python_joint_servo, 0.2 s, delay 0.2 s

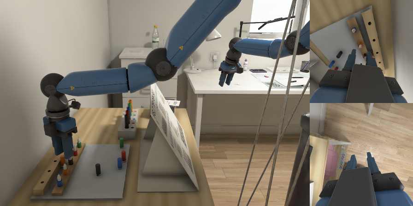R joints -28 40 47 -4 -69 3, 656 81 953, 30 10 -95, 43 -90 5, 34. L joints 95 32 54 0 -87 55, 35 750 898, 0 -1 -100, 51 86 -1, 34. Torso joints 804. Base. Camera -696 461 1345, 94 0 -35, 0 -100 1
right.servo_j([-0.495, 0.705, 0.820, -0.064, -1.208, 0.052])
right.gripper.move(0.034)
left.servo_j([1.654, 0.559, 0.943, 0.000, -1.510, 0.957])
left.gripper.move(0.034)
torso.move(0.804)
base.move(0.000, 0.000, 0.000)

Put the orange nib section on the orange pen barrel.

right.servo_j([-0.496, 0.704, 0.823, -0.065, -1.210, 0.053])
left.servo_j([1.670, 0.560, 0.925, -0.002, -1.486, 0.959])
